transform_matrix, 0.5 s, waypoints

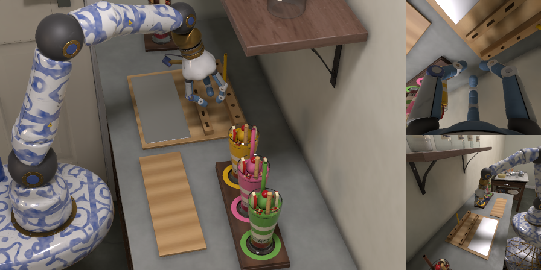R 515 156 981, 29 -5 -96, 89 39 25, 28, tips 0 -22 147, 19 11 146, -19 11 147. Base. Camera 207 -1151 2053, 16 73 -67, 98 -21 0
matrix: -0.358 0.888 0.288 0.515 0.921 0.386 -0.046 0.156 -0.152 0.249 -0.956 0.981; gripper: 0.028; thumb: 0.000 -0.022 0.147; index: 0.019 0.011 0.146; middle: -0.019 0.011 0.147
base: 0.000 0.000 0.000

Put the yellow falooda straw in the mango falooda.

matrix: -0.433 0.851 0.298 0.570 0.889 0.457 -0.013 0.319 -0.147 0.259 -0.955 0.926; gripper: 0.027; index: 0.018 0.011 0.147
